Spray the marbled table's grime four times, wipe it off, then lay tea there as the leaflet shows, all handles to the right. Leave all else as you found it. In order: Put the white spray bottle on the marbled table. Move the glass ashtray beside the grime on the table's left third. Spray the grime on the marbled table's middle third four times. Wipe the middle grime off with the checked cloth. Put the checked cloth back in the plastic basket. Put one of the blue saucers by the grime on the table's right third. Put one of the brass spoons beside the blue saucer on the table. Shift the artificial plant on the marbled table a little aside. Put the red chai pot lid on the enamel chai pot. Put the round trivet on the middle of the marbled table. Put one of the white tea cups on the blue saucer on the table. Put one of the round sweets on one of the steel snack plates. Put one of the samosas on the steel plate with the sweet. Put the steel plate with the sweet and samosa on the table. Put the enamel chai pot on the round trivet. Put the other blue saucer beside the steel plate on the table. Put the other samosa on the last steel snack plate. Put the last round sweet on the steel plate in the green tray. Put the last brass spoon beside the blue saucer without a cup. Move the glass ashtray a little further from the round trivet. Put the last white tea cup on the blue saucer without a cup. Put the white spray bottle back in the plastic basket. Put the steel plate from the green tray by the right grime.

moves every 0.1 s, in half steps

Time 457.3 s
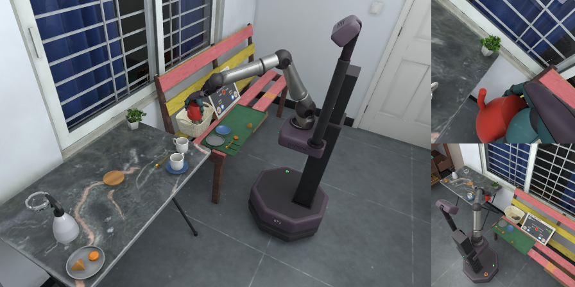C539 R484721591500600500411500546077t515500625i521592626m504593625r487588622l473589609e590645601

B515559499
B516562500
B517565500
B517568500
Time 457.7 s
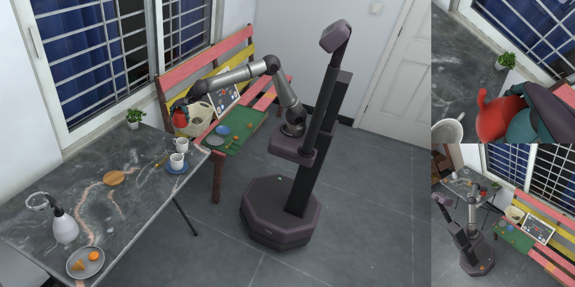C539 R463721568500600500411500546077t515500625i521592626m504593625r487588622l473589609e572645580

B517569500
B518570500
B518570499
B518570499
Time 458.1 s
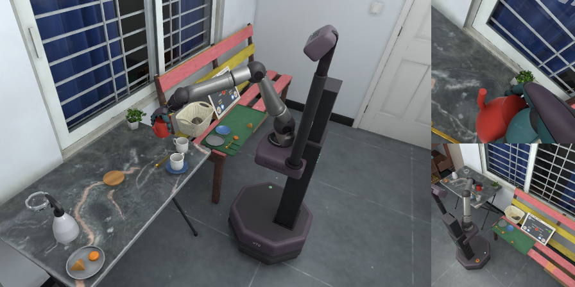C539 R445721548500600501411500546077t515500625i521592626m504593625r487588622l473589609e551645557

B517569500
B517567500
B516564500
B516561500
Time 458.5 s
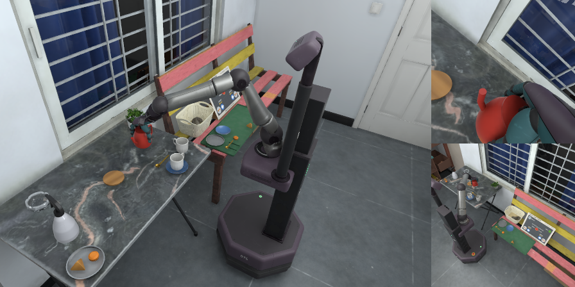C539 R422721523500600501411500546077t515500625i521592626m504593625r487588622l473589609e531645535

B515557500
B513552500
B512548500
B511543500
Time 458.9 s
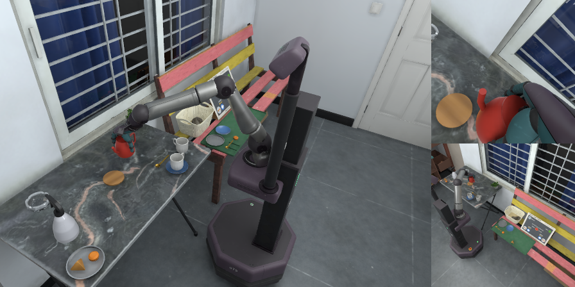C539 R406721505500600501411500546077t515500625i521592626m504593625r487588622l473589609e515645517

B509537499
B507530499
B506524500
B505517500
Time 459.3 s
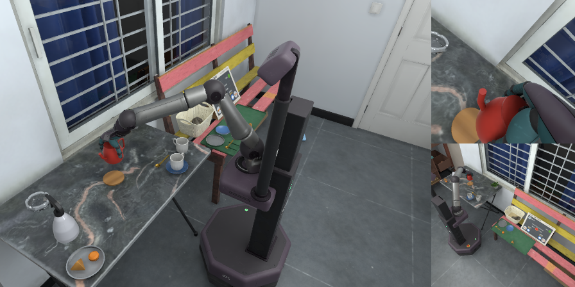C539 R397721494500600501411500546077t515500625i521592626m504593625r487588622l473589609e506645506

B503510500
hold
hold
hold
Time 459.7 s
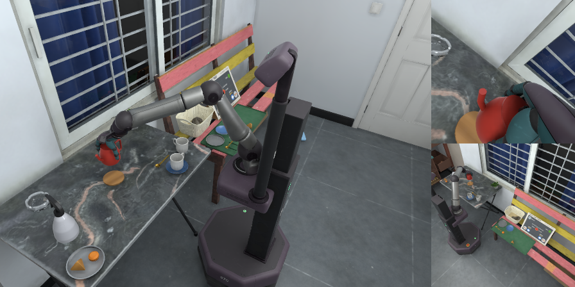C539 R395721493500600501411500546077t515500625i521592626m504593625r487588622l473589609e504645505

hold
R502500498
R503520495i499491500m500495500r502498500
R502544490
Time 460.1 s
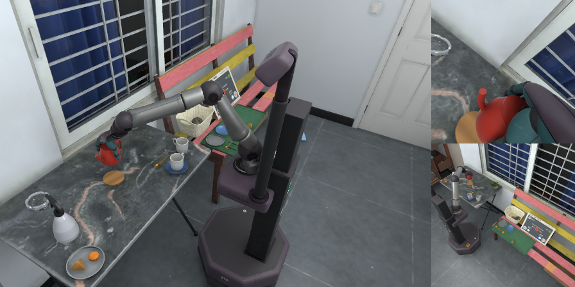C539 R395722492500600501411500546077t515500625i521592626m504593625r488588622l473589609e504645504

R501578486
R501602486
R502604490
R503592497
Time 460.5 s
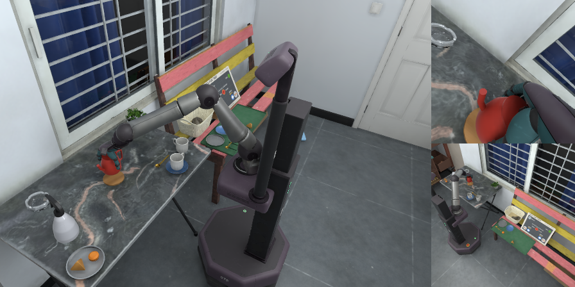C539 R395736490500600501411500546077t515500625i521592625m504593625r489588622l473589609e499649502

R502568498498500502500
R504548501
R504526501
R504512501
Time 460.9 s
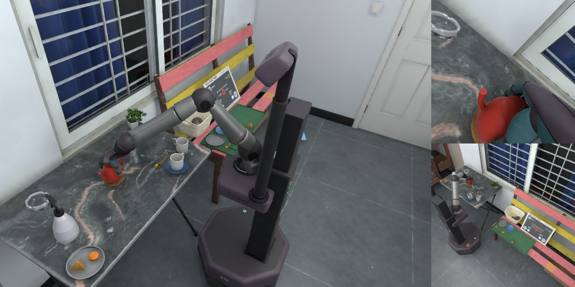C539 R395746490500600500411500546077t515500625i521592625m504593625r489588622l473589609e497651500

hold
Rt501515501r500498500
hold
hold
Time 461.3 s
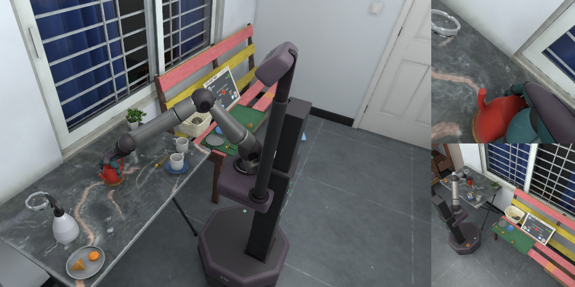C539 R395747490500600500411500546077t515500625i521592625m504593625r489588622l473589609e496651500

R502498500t500507500i499496500m500498500r500499500
Rt499500500i501500500m501500500r501500500
Rt500498500i500502500m500502500r500502500l500502499
Rt500496500i500504500m500504500r500505500l500504499
Rt500491499i499512499m500512500r500518500l500512495
Rt500491499m500510500r500515500l499513494
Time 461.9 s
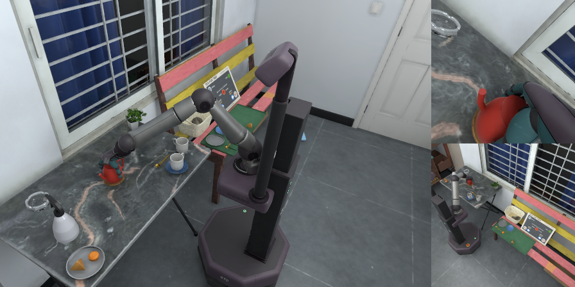C539 R395746490500600500411500546088t515495624i521598625m504598626r489595622l473594607e496651500

Rt500494499i500506500r499511500
Ri500501500
hold
hold
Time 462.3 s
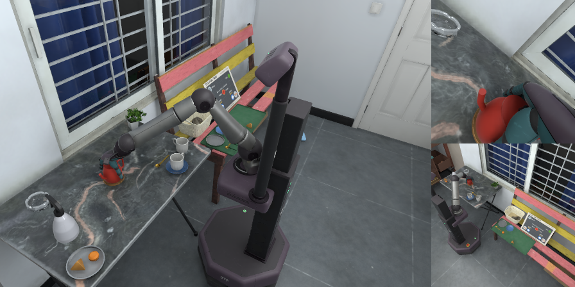C539 R395747490500600500411500546096t515489623i521604625m504605626r488606622l472602604e496651500

R502484500
R502456500
R502420500
R503386503
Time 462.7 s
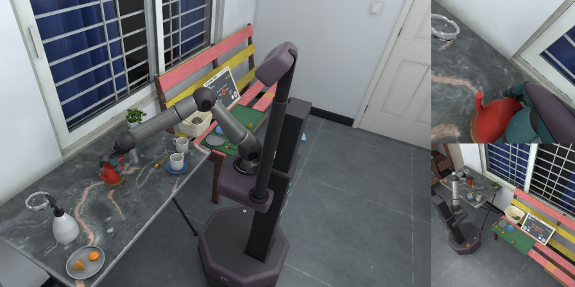C539 R395743490500600500411500546096t515489623i521603625m504605626r488606622l472602604e498650501

R508370510500502500500
R518370522500506500500
R535396547500510498500
R557436578498514498500
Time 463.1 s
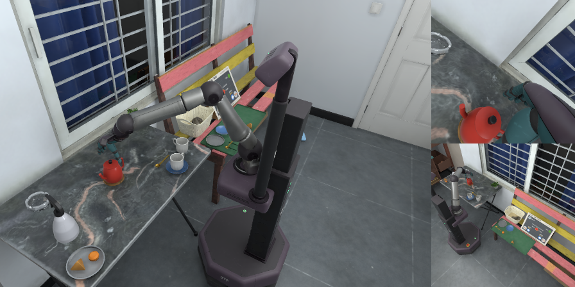C539 R396724492500600500412500548096t515489623i521603625m504605626r488606622l472602604e505644504

R576472603498516498500
R585498617498516500500
R590510622498514500500
R592516624498514500500
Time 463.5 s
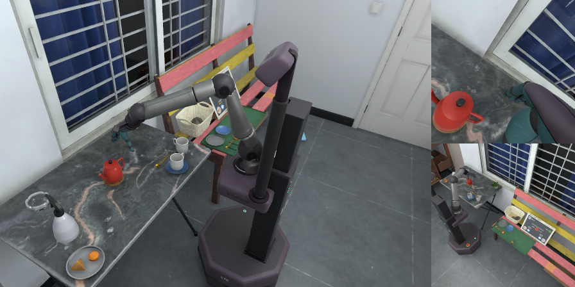C539 R409720510500600499417501556096t515489623i521603625m504605626r488606622l472602604e516638508

R592518624498514498500
R590520624498514498500
R590522622498516498500
R590522622500514500500
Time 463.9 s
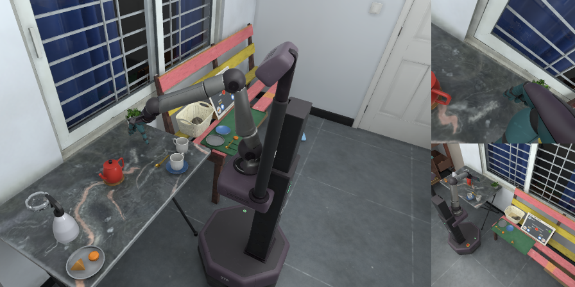C539 R422723529501600498421502562096t515489623i521603625m504605626r488606622l472602604e526634512

R592522622500514500500
R592522624500514500500
R592524624498516498500
R590522624498516498500
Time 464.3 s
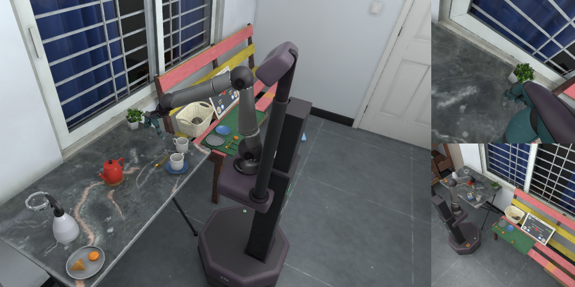C539 R436727548501600497427503568096t515489623i521603625m504605626r488606622l472602604e534632514

R590522622498514498500
R590522622500514500500
R590522622500514500500
R592522624500514500500
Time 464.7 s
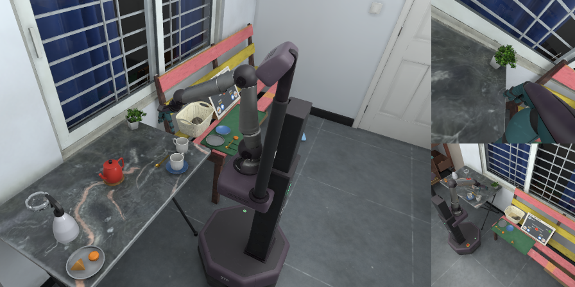C539 R450731567501600496432504573096t515489623i521603625m504605626r488606622l472602604e538631516

R592522624498514500500
R590522624498514500500
R590524622500514498500
R590524622500516498500e503508550
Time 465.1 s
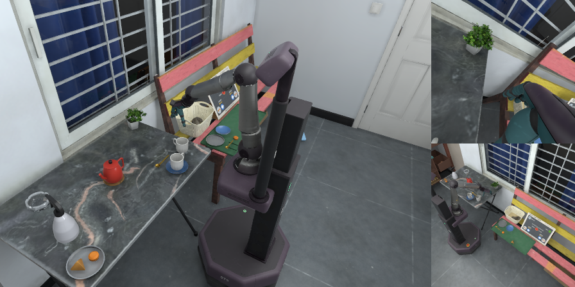C539 R464734587502600495438505578096t515489623i521603625m504605626r488606622l472602604e538632521

R590522622500516500500
R592522622500516500500
R592522624500514500500
R590522622500514500500
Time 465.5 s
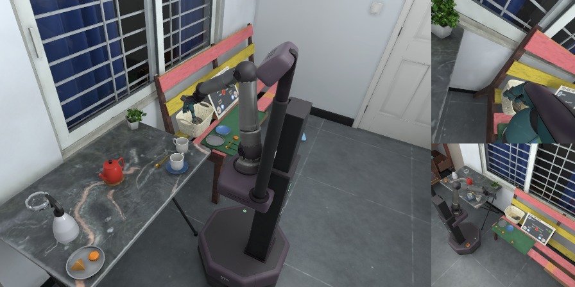C539 R478738606502600495444505583096t515489623i521603625m504605626r488606622l472602604e539634531

R590522624498514500500
R590522622498514500500
R592522622500514498500
R590522622500514498500
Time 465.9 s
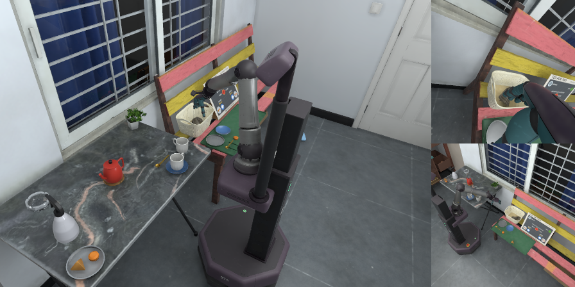C539 R492742625502600493451507587096t515489623i521603625m504605626r488606622l472602604e541637543

R590522620500514498500
R590522620500514500500
R590524620500514500500
R590526620500514500500
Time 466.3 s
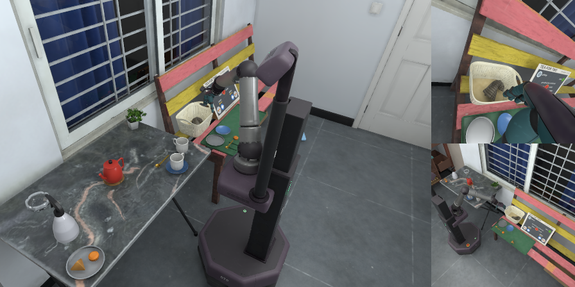C539 R506745645502600493458507590096t515489623i521603625m504605626r488606622l472602604e545643555

R588532620500516500500
R587542617500516500500
R582556612500518498500
R577572605500518498500
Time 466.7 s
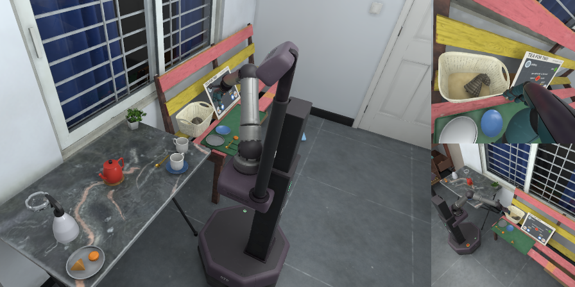C539 R517751661501600492464508593096t515489623i521603625m504605626r488606622l472602604e548653569

R569588595500518498500
R562604581500518498500
R551620566500518500500
R540632552500518500500
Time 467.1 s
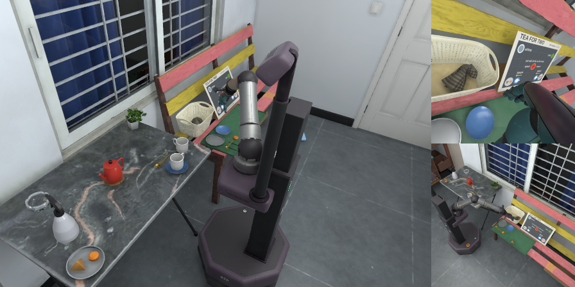C539 R529767678501600491475509596096t515489623i521603625m504605626r488606622l472602604e549668581

R529640537500518500500
R518644522500516498500
R510636510500514498500
R505616503500512498500
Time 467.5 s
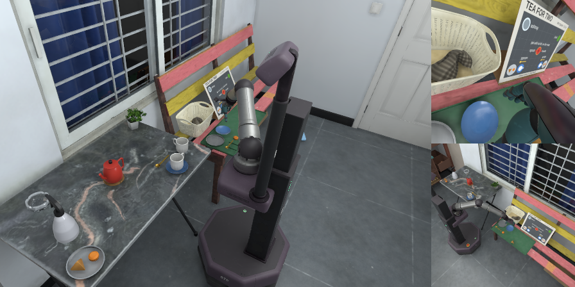C539 R533790683501599490484510598096t515489623i521603625m504605626r488606622l472602604e547684590

R502582500
R500548498
hold
hold
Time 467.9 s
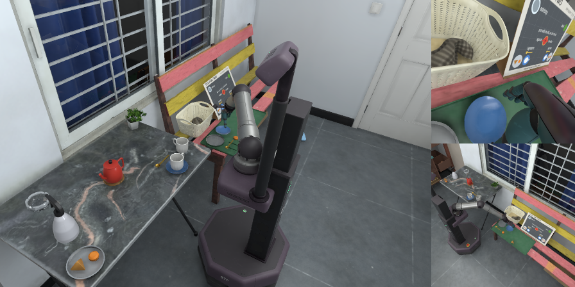C539 R533800683501599490487510599096t515489623i521603625m504605626r488606622l472602604e545691592

hold
hold
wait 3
R499498496
hold
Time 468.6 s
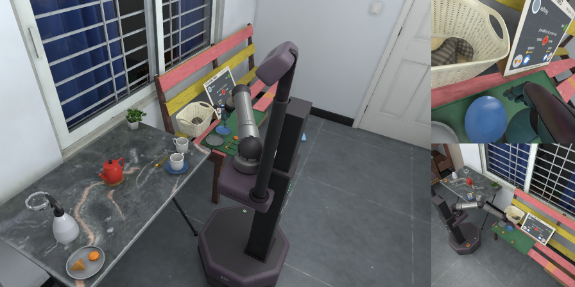C539 R533801683501599490487510599096t515489623i521603625m504605626r488606622l472602604e545691592

hold
hold
hold
Rt500491495i500514493m500512493r500508495l500509494
Rt500482490i500519489m500519488r500518488l499519485
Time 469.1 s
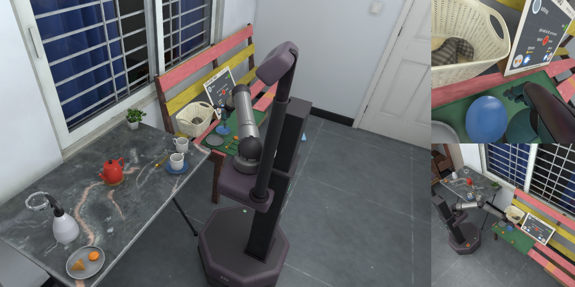C539 R533801682501599490487510599096t515489623i521603625m504605625r488606622l472602604e545691592

Rt501482489i500518489
Rt498488493i500511492
Rt500496497i500505496m500503498r500504497
Ri500502498
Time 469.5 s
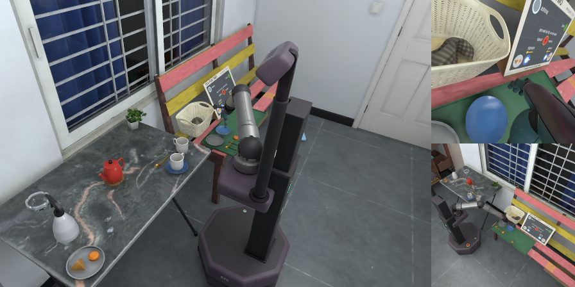C539 R533801683501599490487510599096t515470613i521624613m504624614r488624610l471621589e545691592

R498508498
R495526495
R493550494
R491572494
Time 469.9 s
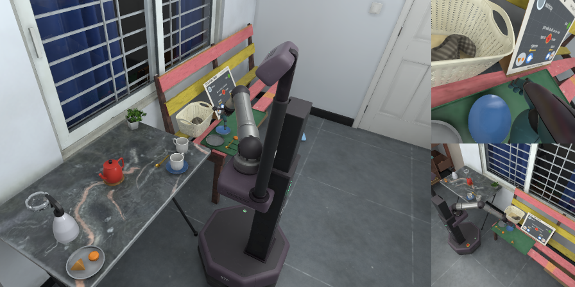C539 R532804682501599490487510599096t515470613i521624612m504624614r488625610l471621589e545693593

R493576494
R495568495
R500550492
R501532488
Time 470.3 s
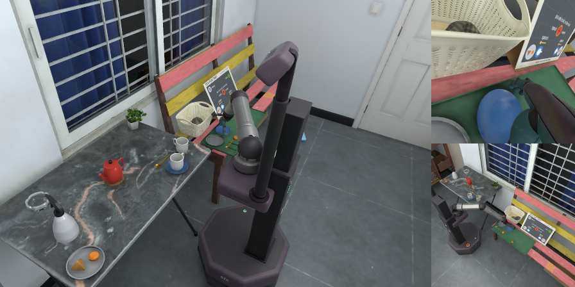C539 R531815682501599490487510599096t515470613i521624612m504624614r488625610l471621589e544701595

R503518486
hold
hold
R501500496
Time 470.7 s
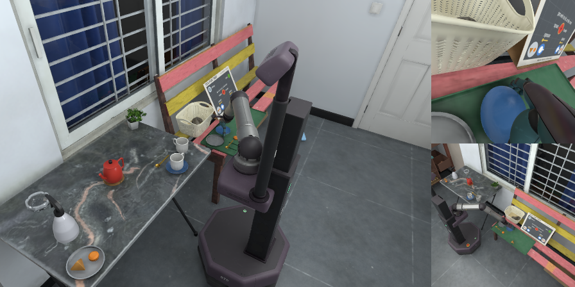C539 R532818680501599490487510599096t515470613i521624612m504624614r488625610l471621589e544702595

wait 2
Rt495504503
Rt495509505
Rt495511506
Rt495510505
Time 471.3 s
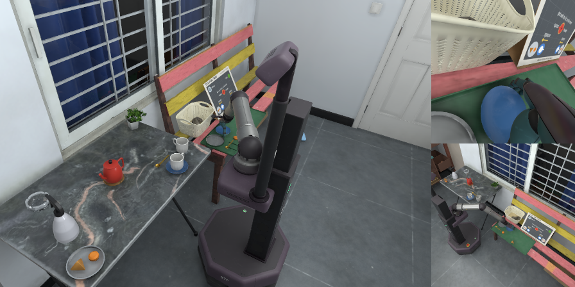C539 R532818680501599490487510599096t511475616i521624612m504624614r488625610l471621589e544702595

Rt497513506
Rt497513505
Rt494514504
Rt491515502
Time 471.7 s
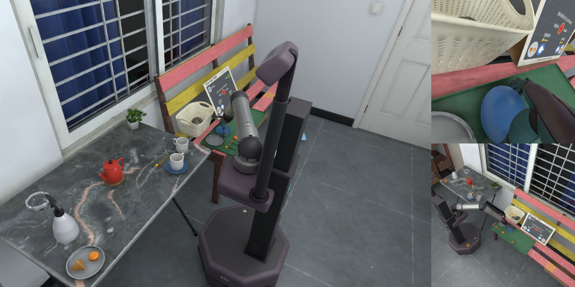C539 R532818680501599490487510599096t506492623i521624612m504624614r488625610l471621589e544702595

Rt493514502
Rt497514502
Rt501513502
Rt501514501
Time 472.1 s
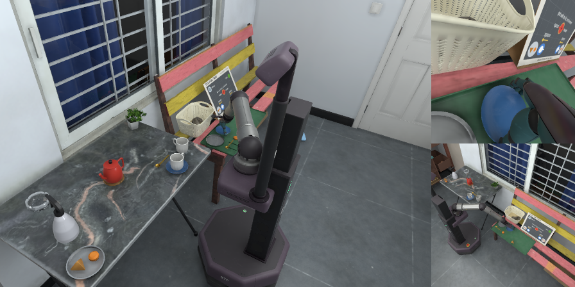C539 R532818680501599490487510599096t499505625i521625612m504625613r488625610l471621589e544702595

Rt501512501i500498501
Rt501510501i500497502m500497501
Rt501508501i500496502
R500496498
R500494498
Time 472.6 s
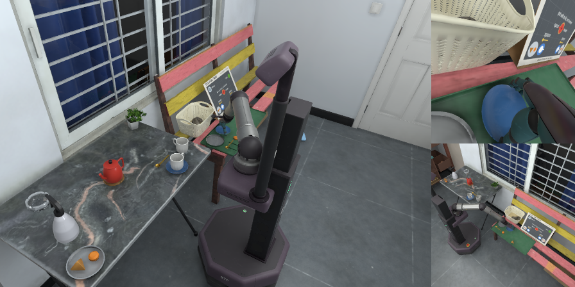C539 R532818680501599490487510599096t499507625i521626611m504626612r488625610l471621589e544702595

R500492498
R500490500
R500484500
R500478500
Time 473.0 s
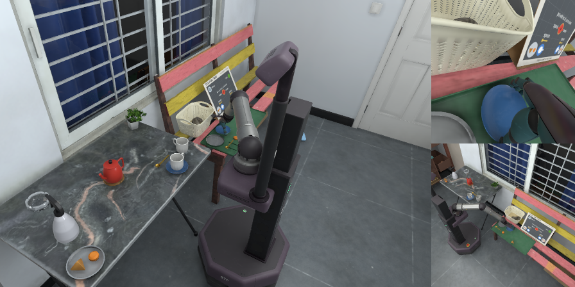C539 R532817680501599490487510599096t499507625i521626611m504626612r488625610l471621589e544701595

R500472498
R500468498
R500474498
hold
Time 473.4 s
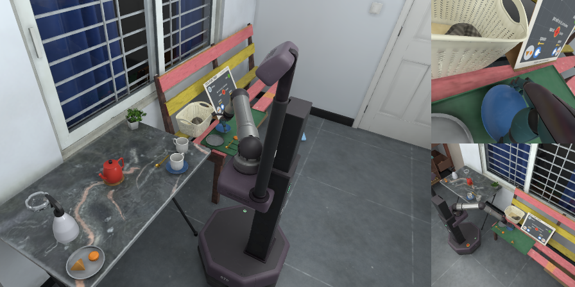C539 R532813680501599490487510599096t499507625i521626611m504626612r488625610l471621589e544698594

hold
hold
hold
R500468500502498500500
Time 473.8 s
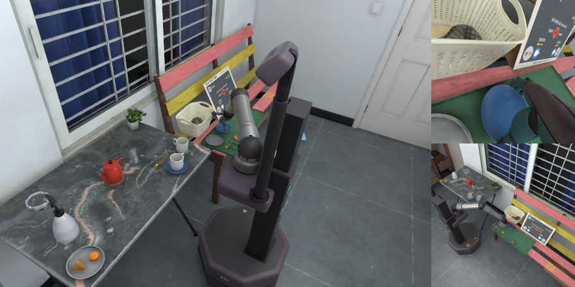C539 R532812680501599490487510599096t499507625i521626611m504626612r488625610l471621589e544697594

R500438500502494500500
R500398500502488500500
R500372498500486500500
R500354498500484500500
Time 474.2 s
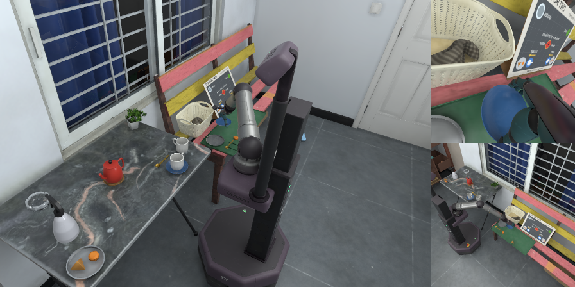C539 R532800680502600491482509598096t499507625i521626611m504626612r488625610l471621589e547688591

R500346498500482500500
R500344498500482500500
R501344496500482500500
R499342496500482500500
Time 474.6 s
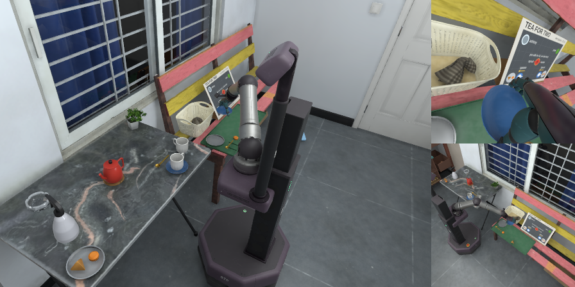C539 R531773680503600491472509596096t499507625i521626611m504626612r488625610l471621589e551674585

R496344491500480500500
R490344481500480500500
R483350468498478500500
R472358451500478500500
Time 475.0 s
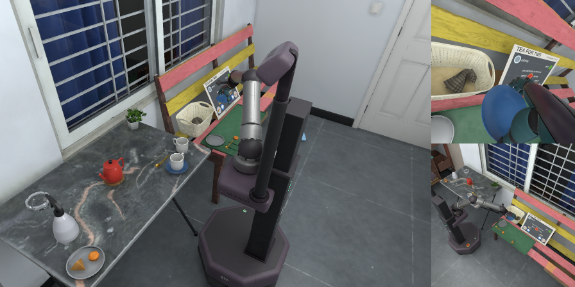C539 R530749677504600491462509592096t499507625i521626611m504626612r488625610l471621589e554663578

R460370432500476500500
R445390412500476500500
R437410396498474500500
R427436384498476500500
